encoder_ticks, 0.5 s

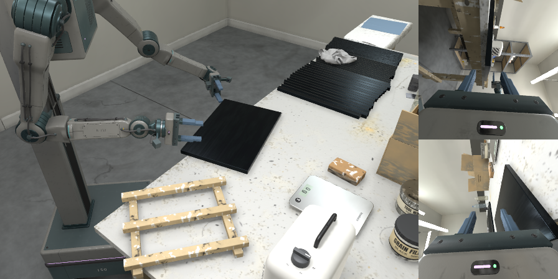R joints -22 -5 112 -25 -7 -72, 501 -231 106, 99 -7 -12, -13 -5 -99, 56. L joints 34 11 24 99 -93 -32, 631 177 11, 14 -99 0, 0 0 100, 56. Torso joints 842. Camera 442 -1242 854, 7 79 -61, 99 -10 -1
1794,1995,3320,1764,1970,1224,56,2430,2173,2323,3171,991,1689,56,842

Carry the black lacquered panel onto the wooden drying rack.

1682,2015,3253,1603,2291,1430,56,2431,2173,2321,3170,991,1689,56,842
